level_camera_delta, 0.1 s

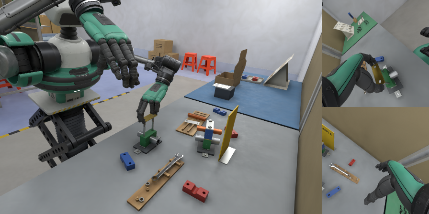R -100 123 436, 0 100 0, 82 0 -58, 96, tips 15 -12 123, 21 106 124, 4 106 125, -13 107 122, -28 104 102. L -28 345 661, -1 100 0, 59 1 81, 69, tips 15 -5 124, 24 -89 125, 6 -89 125, -10 -42 56, -22 -42 51. Base. Camera 483, 2 42 91, 100 -6 0

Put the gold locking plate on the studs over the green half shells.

R500500500t500500500 L500500500501500500485t501482499i499510500m500509499r500500501l501501501 B500500500
